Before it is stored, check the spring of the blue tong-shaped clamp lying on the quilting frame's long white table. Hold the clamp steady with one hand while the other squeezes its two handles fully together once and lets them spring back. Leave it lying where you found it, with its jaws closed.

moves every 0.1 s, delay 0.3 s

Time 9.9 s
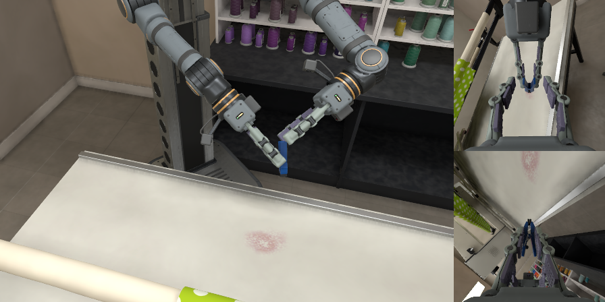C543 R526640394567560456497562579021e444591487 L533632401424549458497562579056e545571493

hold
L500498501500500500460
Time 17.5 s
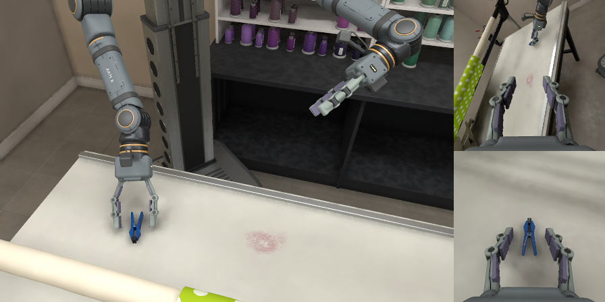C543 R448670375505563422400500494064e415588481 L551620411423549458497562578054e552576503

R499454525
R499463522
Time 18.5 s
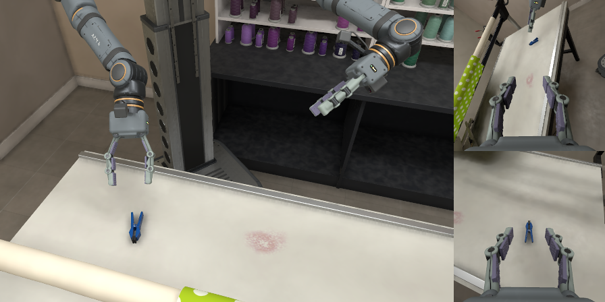C543 R448648387505563422400500494064e401582492 L551619412423549458497562578054e552576503

hold
R500499502
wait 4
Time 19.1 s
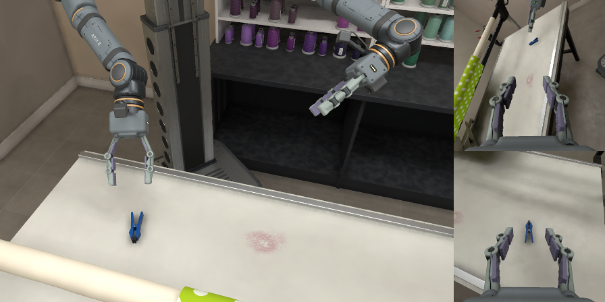C543 R448648387505563422400500494064e401582493 L551619412423549458497562578054e552576503

hold
hold
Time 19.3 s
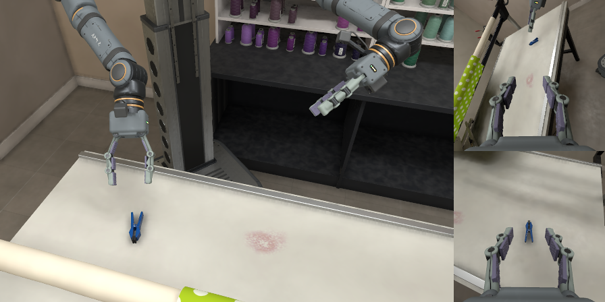C543 R448648387505563422400500494064e401582493 L551619412423549458497562578054e552576503

hold
hold
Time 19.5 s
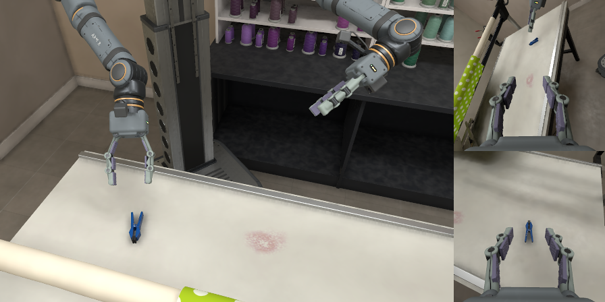C543 R448648387505563422400500494064e401582493 L551619412423549458497562578054e552576503

hold
hold
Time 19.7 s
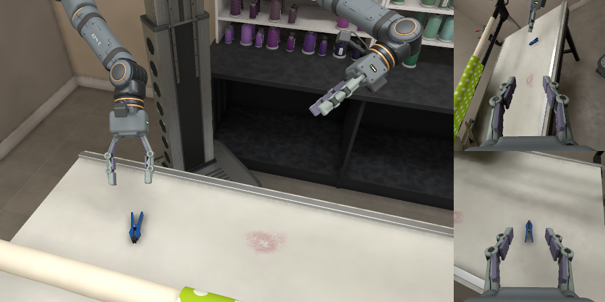C543 R448648387505563422400500494064e401582493 L551619412423549458497562578054e552576503

hold
hold
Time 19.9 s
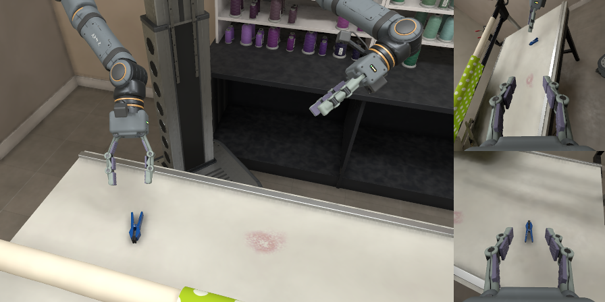C543 R448648387505563422400500494064e401582493 L551619412423549458497562578054e552576503

done
